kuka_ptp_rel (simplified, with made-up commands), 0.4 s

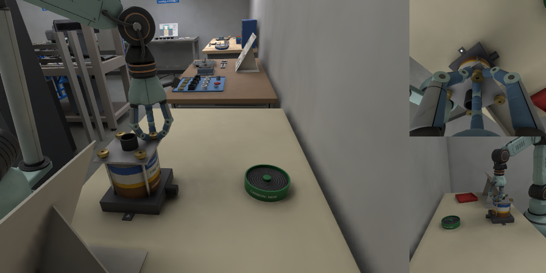R joints -16 -6 112 -4 65 90, 343 95 164, -1 -1 -100, 31 -95 1, 19, tips 0 -18 146, 14 10 145, -16 6 146. Torso joints 168. Base. Camera 500 -430 431, -4 88 -47, 100 2 -5

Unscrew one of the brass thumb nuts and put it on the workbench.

PTP_REL {A1 -0.10, A2 0.13, A3 -0.17, A4 0.03, A5 0.16, A6 -46.21}
GRIP(3.8)
SET_index({index_x 0.4, index_y -1.1, index_z -0.4})
